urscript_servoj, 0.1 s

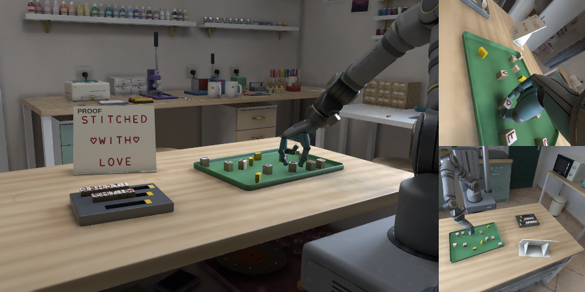R joints 61 31 44 107 21 33 -79, 494 -89 29, 0 0 -100, 80 60 0, 14, tips 12 21 104, 13 58 105, 5 36 62. Torso joints 447. Base. Camera -278 638 307, 82 -53 -22, -54 -84 1
servoj([1.0688, 0.5326, 0.7628, 1.8712, 0.3712, 0.5792, -1.3705])
rq_move(212)
set_thumb([0.012, 0.021, 0.104])
set_index([0.013, 0.058, 0.105])
set_middle([0.005, 0.036, 0.062])
set_torso([0.447])
set_base([0.000, 0.000, 0.0000])

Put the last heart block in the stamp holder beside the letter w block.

servoj([1.0687, 0.5344, 0.7626, 1.8718, 0.3709, 0.5772, -1.3716])
rq_move(231)
set_thumb([0.012, 0.025, 0.104])
set_index([0.013, 0.053, 0.105])
set_middle([0.005, 0.037, 0.062])
